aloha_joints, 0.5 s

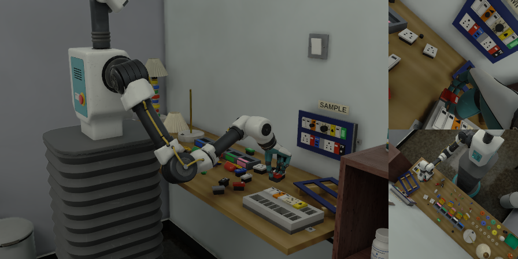R joints 13 25 103 25 -77 2, 502 -351 97, 0 -1 -100, 100 7 -1, 19, tips 15 29 124, 23 63 125, 6 63 125, -10 42 57, -22 41 51. Torso joints 437. Base. Camera -540 -1443 682, 51 81 -27, 84 -54 -1
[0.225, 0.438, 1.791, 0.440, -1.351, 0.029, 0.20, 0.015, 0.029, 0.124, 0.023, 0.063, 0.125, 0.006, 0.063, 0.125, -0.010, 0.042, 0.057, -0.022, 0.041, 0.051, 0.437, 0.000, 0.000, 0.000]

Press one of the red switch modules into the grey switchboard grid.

[0.153, 0.749, 1.772, 1.064, -1.292, -0.464, 0.05, 0.016, 0.041, 0.121, 0.022, 0.057, 0.123, 0.006, 0.057, 0.122, -0.010, 0.043, 0.056, -0.022, 0.042, 0.051, 0.437, 0.000, 0.000, 0.000]
